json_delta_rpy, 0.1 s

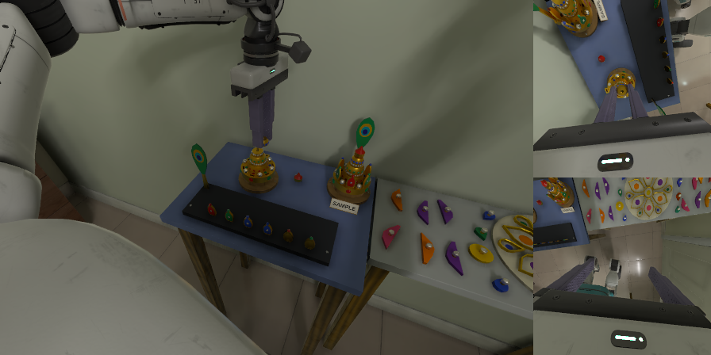R 404 -175 362, 0 0 -100, 0 -100 0, 128. L 494 348 130, 0 -1 -100, -99 -10 0, 26. Base. Head 38 43. Camera 135 52 437, 58 46 -68, 62 -78 0

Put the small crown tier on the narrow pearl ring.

{"left": {"position": {"x": 0.4, "y": 3.9, "z": -3.4}, "rotation": {"roll": -0.2, "pitch": 0.0, "yaw": 0.3}, "grip": 0.16}}
